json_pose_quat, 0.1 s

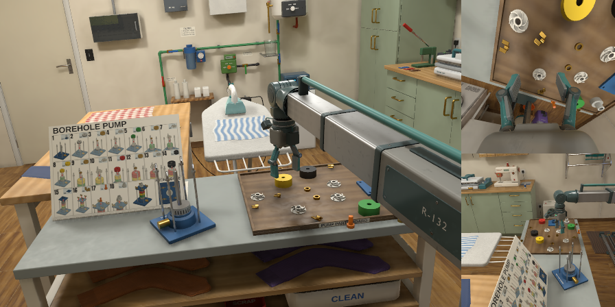R 851 139 120, 0 0 -100, 44 -90 0, 67. Camera -205 356 581, 94 -5 -35, -9 -99 -8
{"arm": {"position": [0.851, 0.139, 0.120], "rotation": [0.001, -0.974, -0.228, 0.000], "gripper": 0.067}}

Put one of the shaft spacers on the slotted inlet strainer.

{"arm": {"position": [0.860, 0.079, 0.090], "rotation": [0.000, -0.974, -0.228, 0.000]}}
